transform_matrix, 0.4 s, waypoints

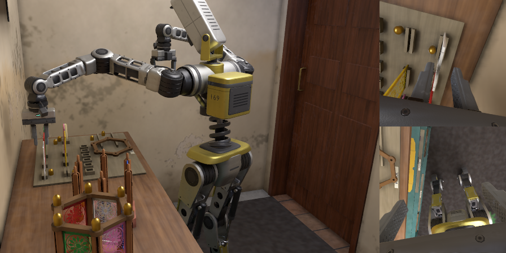R 341 9 331, 0 0 -100, 0 -100 0, 110. L 287 640 154, 0 0 -100, 40 91 0, 26. Base. Camera -1016 1147 633, 68 -67 -30, -69 -72 3
right matrix: 1.000 0.000 -0.001 0.341 0.000 -1.000 0.000 0.009 -0.001 0.000 -1.000 0.331; gripper: 0.110
left matrix: -0.915 0.404 0.001 0.287 0.404 0.915 0.001 0.640 -0.001 0.001 -1.000 0.154; gripper: 0.026
base: 0.000 0.000 0.000

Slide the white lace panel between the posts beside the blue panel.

right matrix: 1.000 0.001 -0.001 0.341 0.001 -1.000 0.000 0.009 -0.001 0.000 -1.000 0.331
left matrix: -0.915 0.404 0.002 0.286 0.404 0.915 0.001 0.640 -0.001 0.001 -1.000 0.117
